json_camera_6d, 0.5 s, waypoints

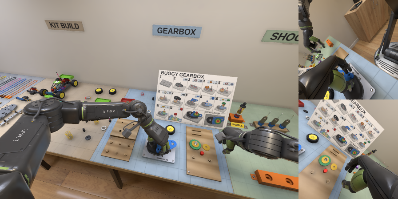R 318 199 553, 0 77 64, 21 -63 75, 30, tips 15 25 124, 24 69 126, 6 69 125, -10 40 66, -21 39 59. L 38 225 596, 1 76 65, -87 -31 38, 24, tips 15 -28 124, 24 -67 126, 7 -66 126, -10 -41 66, -22 -39 60. Base. Camera 625, 0 -76 -65
{"right": {"position": [0.318, 0.199, 0.553], "rotation": [-0.978, -0.130, 0.162, 0.208, -0.630, 0.748], "gripper": 0.030, "thumb": [0.015, 0.025, 0.124], "index": [0.024, 0.069, 0.126], "middle": [0.006, 0.069, 0.125], "ring": [-0.010, 0.040, 0.066], "little": [-0.021, 0.039, 0.059]}, "left": {"position": [0.038, 0.225, 0.596], "rotation": [-0.488, 0.575, -0.657, -0.873, -0.312, 0.375], "gripper": 0.024, "thumb": [0.015, -0.028, 0.124], "index": [0.024, -0.067, 0.126], "middle": [0.007, -0.066, 0.126], "ring": [-0.010, -0.041, 0.066], "little": [-0.022, -0.039, 0.060]}, "base": [0.000, 0.000, 0.000]}

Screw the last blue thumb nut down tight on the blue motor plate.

{"right": {"position": [0.318, 0.199, 0.553], "rotation": [-0.977, -0.128, 0.169, 0.212, -0.632, 0.745], "gripper": 0.030, "thumb": [0.016, 0.024, 0.124], "index": [0.024, 0.069, 0.126], "middle": [0.007, 0.069, 0.126], "ring": [-0.010, 0.040, 0.065], "little": [-0.021, 0.039, 0.059]}, "left": {"position": [0.038, 0.226, 0.595], "rotation": [-0.400, 0.604, -0.690, -0.917, -0.252, 0.311], "gripper": 0.025, "thumb": [0.015, -0.029, 0.124], "index": [0.024, -0.067, 0.126], "middle": [0.007, -0.066, 0.126], "ring": [-0.010, -0.041, 0.064], "little": [-0.021, -0.039, 0.060]}, "base": [0.000, 0.000, 0.000]}
